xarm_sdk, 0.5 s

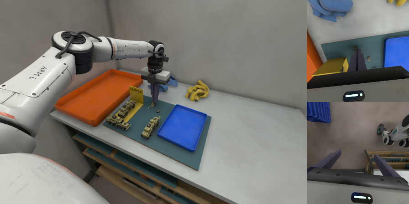R 171 -603 244, 0 0 -100, 0 100 0, 128. L 603 338 44, 0 0 -100, 9 -100 0, 2. Base. Head 33 39. Camera 142 47 465, 65 43 -63, 55 -84 0
right.set_servo_cartesian([170.7, -602.9, 243.8, -180.0, 0.0, -180.0])
right.set_gripper_position(850)
left.set_servo_cartesian([603.4, 337.8, 44.4, 179.9, 0.0, 5.0])
left.set_gripper_position(14)
base.move(0.0, 0.0, 0.0)
head.move(33.1, 38.7)

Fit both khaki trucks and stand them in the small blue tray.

right.set_servo_cartesian([170.6, -602.9, 243.8, -180.0, 0.0, -180.0])
left.set_servo_cartesian([556.3, 341.3, 61.9, 179.9, -0.2, -12.2])
left.set_gripper_position(0)
base.move(0.2, 0.0, 0.0)
